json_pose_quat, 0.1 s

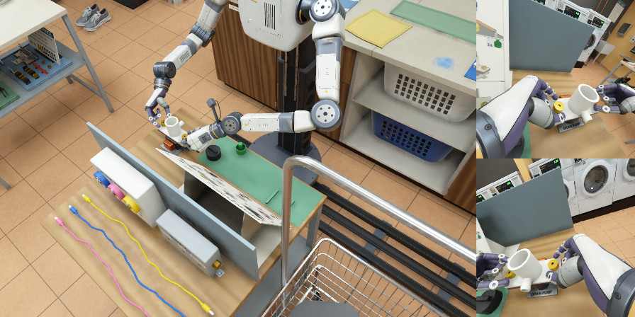R 561 -176 79, 27 78 -57, 95 -33 0, 19, tips 15 23 124, 15 70 125, 6 44 70, -10 41 61, -22 39 56. L 563 -46 80, -1 -82 -58, -100 1 0, 19, tips 15 -23 125, 15 -70 125, 7 -43 71, -10 -40 61, -22 -40 55. Base. Camera 1075 786 1146, -41 -45 -79, -65 75 -8
{"right": {"position": [0.561, -0.176, 0.079], "rotation": [0.268, -0.721, -0.515, -0.379], "gripper": 0.019, "thumb": [0.015, 0.023, 0.124], "index": [0.015, 0.070, 0.125], "middle": [0.006, 0.044, 0.070], "ring": [-0.010, 0.041, 0.061], "little": [-0.022, 0.039, 0.056]}, "left": {"position": [0.563, -0.046, 0.080], "rotation": [0.326, 0.623, -0.632, 0.324], "gripper": 0.019, "thumb": [0.015, -0.023, 0.125], "index": [0.015, -0.070, 0.125], "middle": [0.007, -0.043, 0.071], "ring": [-0.010, -0.040, 0.061], "little": [-0.022, -0.040, 0.055]}, "base": [0.000, 0.000, 0.000]}

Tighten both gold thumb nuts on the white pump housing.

{"right": {"gripper": 0.018, "thumb": [0.015, 0.024, 0.125], "index": [0.015, 0.069, 0.125], "middle": [0.006, 0.044, 0.072], "ring": [-0.010, 0.041, 0.063], "little": [-0.021, 0.039, 0.059]}, "left": {"position": [0.561, -0.048, 0.078], "rotation": [0.303, 0.666, -0.588, 0.346], "gripper": 0.018, "middle": [0.007, -0.043, 0.072], "ring": [-0.010, -0.040, 0.066], "little": [-0.021, -0.039, 0.059]}}
